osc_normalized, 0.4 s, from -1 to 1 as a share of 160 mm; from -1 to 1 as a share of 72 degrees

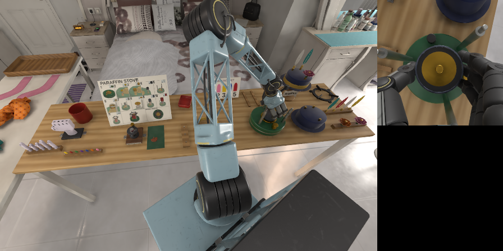R 269 -666 143, -15 -46 -87, -96 29 1, 80, tips 0 -55 176, 30 41 178, 0 49 178, -30 41 178. Base. Camera 2 160 870, 50 -35 -79, -57 -82 0

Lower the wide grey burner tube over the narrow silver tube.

[-0.002, -0.004, -0.011, 0.000, 0.000, 0.000, -0.03, 0.000, -0.104, 0.007, 0.000, 0.042, 0.001, 0.000, 0.085, 0.007, 0.000, 0.055, 0.009, 0.000, 0.000, 0.000]
